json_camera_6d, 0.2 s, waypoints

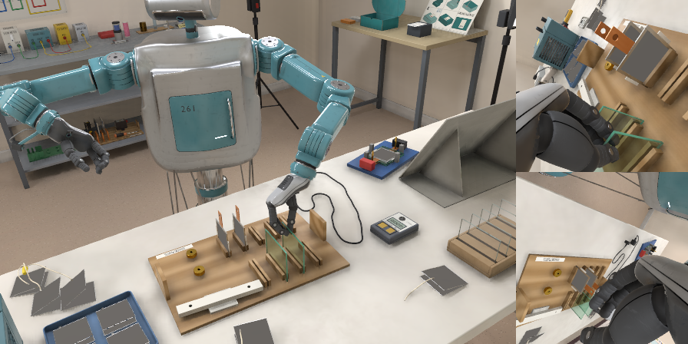R -397 -12 1097, 57 70 -43, 61 -2 79, 22, tips 15 29 125, 24 65 125, 6 66 125. L 71 140 1131, 17 95 28, 90 -26 36, 0, tips 15 -40 124, 24 -53 125, 6 -53 125. Base. Camera 785, -6 -86 -50
{"right": {"position": [-0.397, -0.012, 1.097], "rotation": [-0.547, 0.711, 0.441, 0.613, -0.018, 0.790], "gripper": 0.022, "thumb": [0.015, 0.029, 0.125], "index": [0.024, 0.065, 0.125], "middle": [0.006, 0.066, 0.125]}, "left": {"position": [0.071, 0.140, 1.131], "rotation": [-0.413, -0.192, 0.890, 0.895, -0.264, 0.358], "gripper": 0.000, "thumb": [0.015, -0.040, 0.124], "index": [0.024, -0.053, 0.125], "middle": [0.006, -0.053, 0.125]}, "base": [0.000, 0.000, 0.000]}

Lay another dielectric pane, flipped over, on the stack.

{"right": {"position": [-0.397, -0.013, 1.097], "rotation": [-0.548, 0.711, 0.441, 0.612, -0.018, 0.790], "gripper": 0.022, "thumb": [0.015, 0.029, 0.124], "index": [0.024, 0.065, 0.125], "middle": [0.006, 0.066, 0.125]}, "left": {"position": [0.070, 0.100, 1.111], "rotation": [-0.290, -0.161, 0.944, 0.933, -0.268, 0.241], "gripper": 0.000, "thumb": [0.017, -0.058, 0.117], "index": [0.022, -0.043, 0.122], "middle": [0.005, -0.045, 0.121]}, "base": [0.000, -0.001, 0.000]}
